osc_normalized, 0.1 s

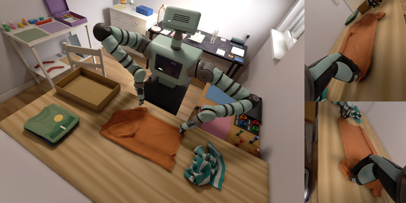R 313 -55 54, -12 -6 -99, 77 62 -13, 6, tips 13 30 104, 18 49 106, 3 49 105. L 349 275 31, 0 0 -100, -77 64 0, 0, tips 13 -38 102, 17 -44 104, 4 -46 104. Base. Camera 873 245 794, -62 -24 -75, -49 86 12

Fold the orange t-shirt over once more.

[0.004, 0.003, -0.002, 0.008, -0.015, 0.109, 0.73, 0.002, 0.014, -0.001, 0.000, -0.009, 0.000, 0.000, -0.010, 0.000, 0.000, 0.000, 0.000, 0.000, 0.000, 0.000, 1.00, 0.000, 0.000, 0.000, 0.000, 0.000, 0.000, 0.000, 0.000, 0.000, 0.000, 0.000, 0.000]
